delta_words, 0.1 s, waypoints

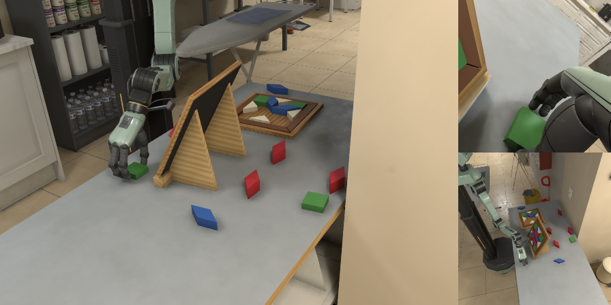R -327 730 1236, 0 100 0, -54 0 -84, 65, tips 19 14 148, 31 98 150, 8 99 149, -14 48 79. Base. Camera 755, -3 49 87, 100 5 0

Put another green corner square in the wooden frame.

R right 1 up 1 tipaway 0 close 11t500506500i500493500m500493500r500500500 B500500500
